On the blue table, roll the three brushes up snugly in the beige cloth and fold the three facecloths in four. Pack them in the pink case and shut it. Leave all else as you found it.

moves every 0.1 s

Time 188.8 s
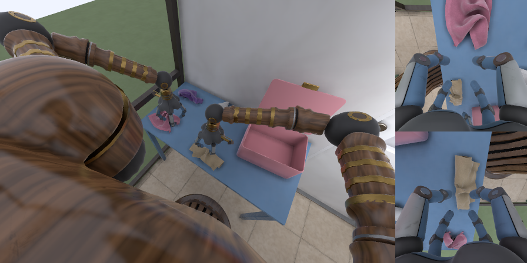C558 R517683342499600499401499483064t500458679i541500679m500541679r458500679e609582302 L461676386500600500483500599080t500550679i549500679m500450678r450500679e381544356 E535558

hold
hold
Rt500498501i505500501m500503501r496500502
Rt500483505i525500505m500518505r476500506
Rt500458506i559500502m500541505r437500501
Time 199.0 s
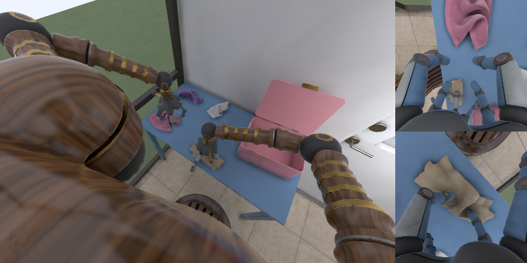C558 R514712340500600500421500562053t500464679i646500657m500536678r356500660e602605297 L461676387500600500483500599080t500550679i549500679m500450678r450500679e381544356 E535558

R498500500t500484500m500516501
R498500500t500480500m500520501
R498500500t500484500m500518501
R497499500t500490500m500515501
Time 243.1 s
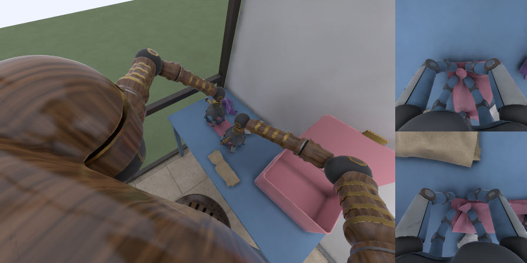C558 R557715357500600501517499599051t500466679i534500679m500537680r466500679e621612280 L531715406500600500521500598034t500527678i527500677m500474677r476500676e449582385 E535558

Rm497499500 Lt500501501r496500502
Rm497499500 Lt500501501i502500501m500498501
R501500499m497498500 L501497498
R501497500 L502495498
R501495500m498498500 L503494498
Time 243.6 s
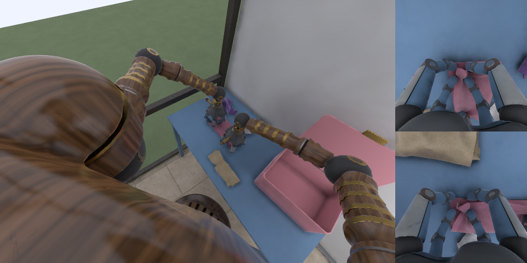C558 R557714357500600501517499599049t500466679i534500679m499535680r466500679e621612280 L531715406500600500521500598036t500528679i529500678m500473678r474500677e449582385 E535558

R501494501 L503494498
R501494499 L501495499r498500501
R500496496 L498496499
R499498493m501500499 L494498500
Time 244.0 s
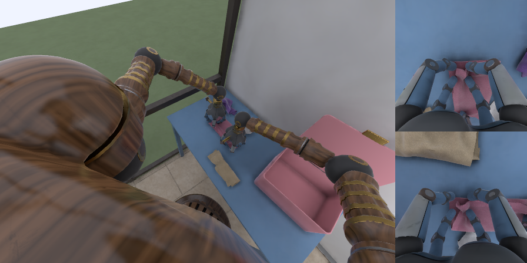C558 R557713357500600500517500598048t500466679i534500679m498534680r466500679e621611280 L531713405500600500521500598036t500528679i529500678m500473678r472500678e448581385 E535558

R498500491m502500499 L492500500
R499501490e501501499 L492500501
R499501490 L492500501
R499500490m501499500 L491500501t500501500i501500501m500498501r499501500
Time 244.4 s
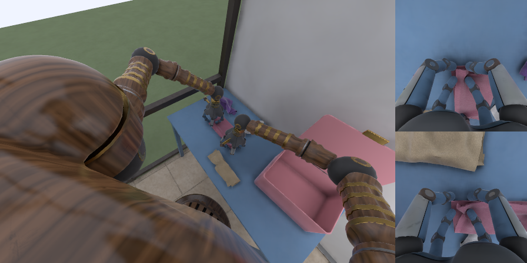C558 R556714354500600500517500598050t500466679i534500679m500535679r466500679e623611279 L528714406500600500521500598036t500528679i529500678m500473678r471499679e446581385 E535558

R499500489 L491499500t500505500i505500501m500494501r495501500
R499500489m499497499 L491498501t500505500r495502500
R499499488m498496498 L491498502
R499500488m497494498 L492499502r500503499
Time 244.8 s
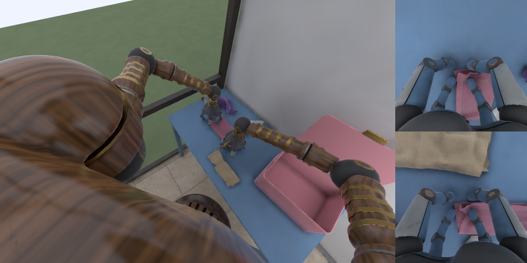C558 R555714349500600501517499598051t500466679i534500679m502537679r466500679e624612276 L524714407500600500521500598047t500533679i533500679m500467679r461498680e442581384 E535558

R499500488 L492499501r503503498e501500500
R499500488m497494498 L491499501r505504498e501501500
R500500489m497493498 L490498502r507504498
R499500489m497495499 L490499501r508504498
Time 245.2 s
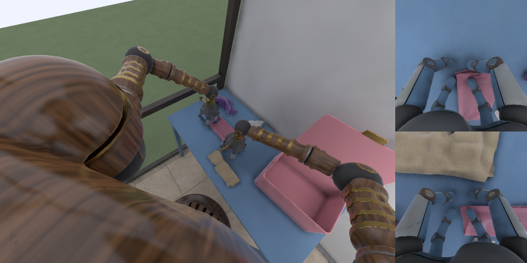C558 R555714345500600500517500598046t500466679i534500679m500532678r466500679e626613274 L520714408500600500521500598047t500533679i534500679m500467679r463500679e440580384 E535558

R499500489 L491499502r508504498
R499494492m500501500 L494493501r506502499
R499485494m501503501 L496485500
R500479495e504491503 L497479499r501499500
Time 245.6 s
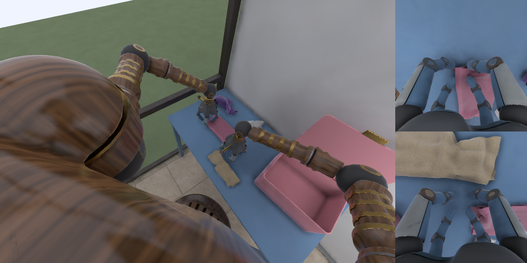C558 R554711342500600500517500598046t500466679i534500679m499532678r466500679e628612272 L518711409500600500521500598047t500533679i534500679m500467679r470503678e437578384 E535558

R500478496m501502501 L497478498r498498501
R500484498 L498484499r497498501
L500493498
hold
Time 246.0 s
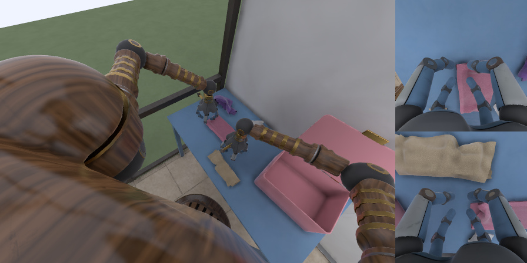C558 R554706341500600500517500598047t500466679i534500679m500533679r466500679e630609273 L517706409500600500521500598047t500533679i534500679m500467679r467501679e435574384 E535558

Lr499499500
L501498499
R500498498 L507499500500499500500
L515502503500498500500
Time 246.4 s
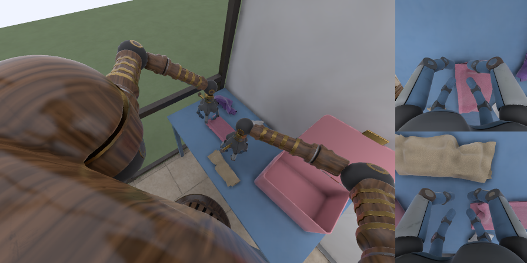C558 R554706341500600500517500598047t500466679i534500679m500533679r466500679e630609273 L519706409500600500520500598047t500533679i534500679m500467679r467500679e436575384 E535558

L520504504500497500500e523511502
L521504504500497500500e525510502
L521503504501497500500
L520503504501497500500
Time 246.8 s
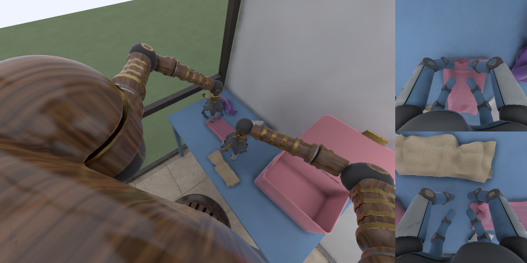C558 R554706341500600500517500598047t500466679i534500679m500533679r466500679e629609273 L528709412500600500515500599047t500533679i534500679m500467679r467500679e444578385 E535558

L514501502
hold
L500498499
hold
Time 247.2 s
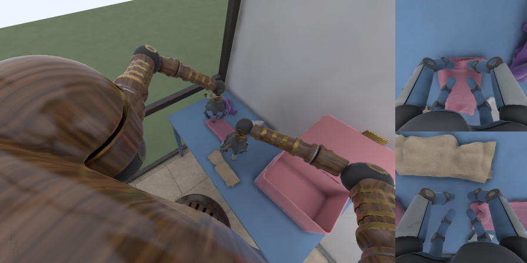C558 R554706341500600500517500598047t500466679i534500679m500533679r466500679e629609273 L530710412500600500515500599047t500533679i534500679m500467679r467500679e448579385 E535558

hold
hold
L500505498
L499511498
